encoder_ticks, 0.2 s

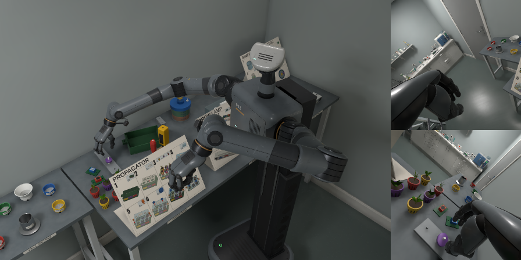R joints 28 66 -31 66 90 -46 -27, 621 -523 114, 0 1 -100, 96 29 0, 47, tips 17 15 124, 26 79 125, 6 79 125, -13 40 66. L joints 110 89 -82 101 -86 75 -142, 548 213 518, 1 0 -100, -100 -1 -1, 16, tips 17 -31 123, 25 -63 125, 6 -63 124, -13 -41 67. Torso joints 804. Base. Camera 880 897 1366, -38 -67 -64, -87 50 -1
2372,2796,1697,2800,3068,1520,1738,47,17,15,124,26,79,125,6,79,125,-13,40,66,3304,3062,1110,3202,1072,2906,436,16,17,-31,123,25,-63,125,6,-63,124,-13,-41,67,804,0,0,2048

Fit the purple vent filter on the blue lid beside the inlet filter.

2377,2762,1692,2755,3063,1537,1705,47,17,15,124,27,79,125,6,79,125,-13,40,66,3304,3062,1110,3203,1072,2906,436,15,17,-31,123,25,-64,125,6,-62,124,-13,-41,66,804,0,0,2048
